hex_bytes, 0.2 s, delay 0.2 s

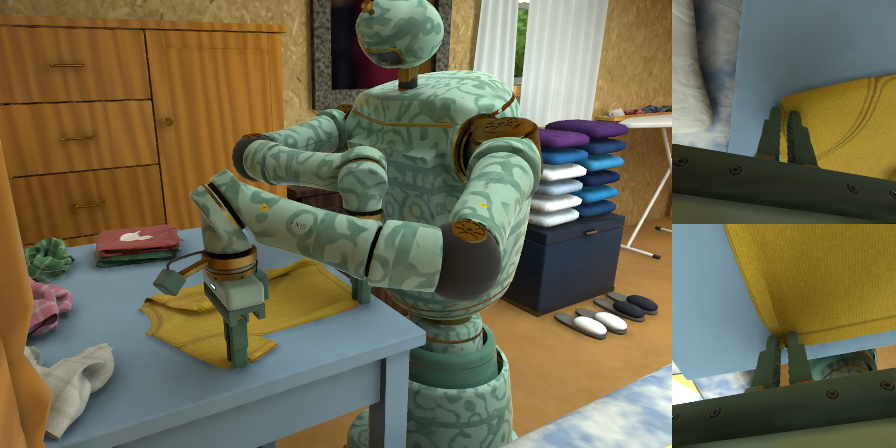R 40 370 783, -1 100 2, -51 -2 86, 10. L -138 370 595, 0 100 -1, -50 1 87, 9. Base. Camera 1204, 0 30 95, 100 1 0

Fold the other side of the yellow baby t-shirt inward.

7FF8068007FC80B7FFF737FC8128008068087FFF98800800800
